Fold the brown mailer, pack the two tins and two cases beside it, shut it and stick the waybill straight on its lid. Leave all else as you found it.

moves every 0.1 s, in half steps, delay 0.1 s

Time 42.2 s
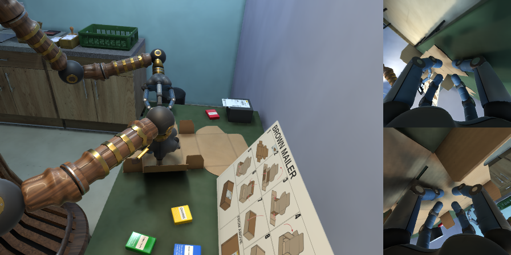C534 R475659446492583555488444582034t500476676i530500679m500530679r470500679e411603330 L468657520511566426491575566039t500529678i530500679m500470679r470500679e363622535

Rt500491504
Rt500490505 Lt500502501
Rt500489505 L500500497t500503501
Rt500488505 L499500492
Rt500487505 L499500486t500503502
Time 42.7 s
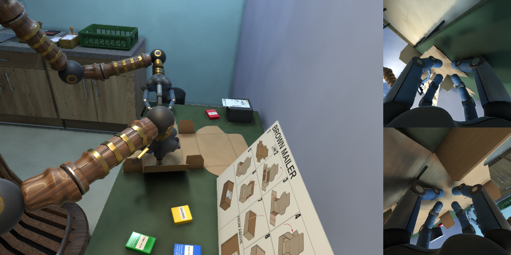C534 R475658446492583555488444582035t500475677i530500679m500530679r470500679e411603330 L468657520511567426490574566038t500528678i530500679m500470679r470500679e363622535

Rt500486506 L500500482t500503502
Rt500485506 L500498482t500504502
Rt500484506 L499484486
Rt500484506 L499472486
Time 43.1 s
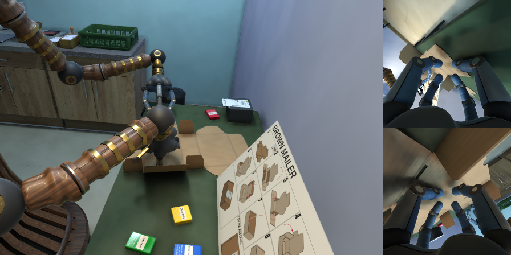C534 R475658446492583555488444582036t500474677i530500679m500530679r470500679e411603330 L468656518511567427490574567043t500533680i530500679m500470679r470500679e363623534

Rt500483506 L500464487
L500460484t500497499
Rt500482506 L500462479t500495498
Rt500482507 L502464473t500494498
